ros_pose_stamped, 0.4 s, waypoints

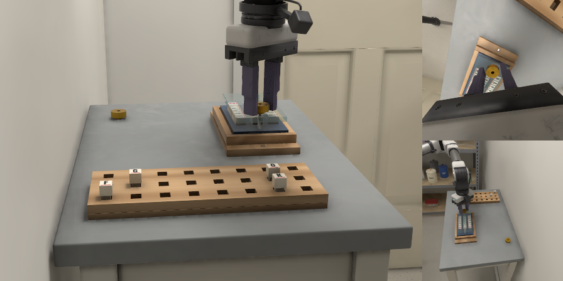R 544 -253 928, 0 -1 -100, 95 30 0, 34. Base. Camera 1052 552 1168, -44 -84 -30, -88 47 0
pose: {position: {x: 0.5441, y: -0.2533, z: 0.9276}, orientation: {x: 0.591, y: 0.807, z: -0.001, w: 0.003}}
gripper: {position: 0.0340}
base: {forward: 0.0000, left: 0.0000, turn_left: 0.000}

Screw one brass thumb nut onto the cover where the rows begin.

pose: {position: {x: 0.5442, y: -0.2537, z: 0.9277}, orientation: {x: 0.174, y: 0.985, z: -0.001, w: 0.000}}
base: {forward: 0.0001, left: 0.0000, turn_left: 0.000}
